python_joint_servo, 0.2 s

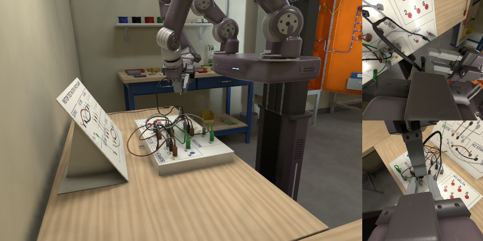R joints 14 43 19 144 -59 -65 -28, 325 -76 1025, 41 70 -59, 86 -51 0, 30. L joints -21 32 21 105 53 43 -55, 342 -46 1035, -29 -47 -84, -41 -73 55, 12. Torso joints 832. Base. Camera 635 876 1210, -29 -90 -31, -95 32 -3
right.servo_j([0.243, 0.754, 0.329, 2.519, -1.027, -1.135, -0.493])
right.gripper.move(0.030)
left.servo_j([-0.363, 0.554, 0.368, 1.825, 0.918, 0.747, -0.960])
left.gripper.move(0.012)
torso.move(0.832)
base.move(0.000, 0.000, 0.000)

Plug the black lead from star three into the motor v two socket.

right.servo_j([0.390, 0.580, 0.440, 2.509, -1.080, -0.992, -0.485])
left.servo_j([-0.423, 0.558, 0.300, 1.936, 0.904, 0.610, -0.921])
left.gripper.move(0.000)
